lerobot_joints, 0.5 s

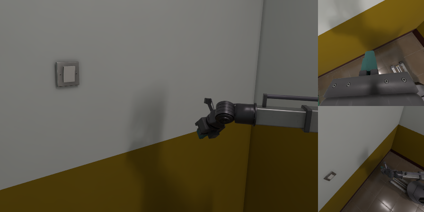R joints -33 126 139 -42 -62 62, 740 316 1053, 72 -24 -65, -32 -95 0, 0. Torso joints 702. Base. Camera 45 1262 1414, 69 -69 -21, -71 -71 3
{"j1.pos": -32.7, "j2.pos": 126.1, "j3.pos": 138.6, "j4.pos": -41.9, "j5.pos": -61.6, "j6.pos": 62.2, "grip.pos": 0, "t1.pos": 702.1, "forward.pos": 0.0, "left.pos": 0.0, "turn_left.pos": 0.0}

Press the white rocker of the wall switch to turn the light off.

{"j1.pos": -32.7, "j2.pos": 126.6, "j3.pos": 139.0, "j4.pos": -41.8, "j5.pos": -61.6, "j6.pos": 62.1, "grip.pos": 0, "t1.pos": 702.1, "forward.pos": 83.0, "left.pos": -0.8, "turn_left.pos": 7.1}
